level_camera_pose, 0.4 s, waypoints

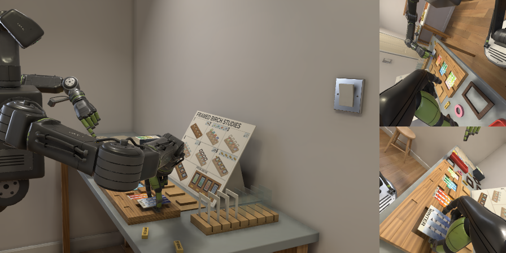R -99 419 1138, 4 100 8, -44 -6 90, 40, tips 15 9 124, 15 85 126, 6 43 68, -9 41 61, -21 40 55. L -389 290 1536, 41 90 16, -35 -1 94, 64, tips 15 7 124, 15 -100 125, 6 -44 75, -10 -40 66, -22 -39 59. Base. Camera 461, 0 16 99, 100 -3 0
R475605535504600508456494590040t500500500i500500500m500500500r500500500l500500500 L403572634541590516465499594064t500500500i500500500m500500500r500500500l500500500 B500500500

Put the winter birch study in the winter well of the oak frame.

R474607533504600508456494590026t500504500i500496500 L403572634541590516465499594063i500499500r499500500l501501500 B499500500
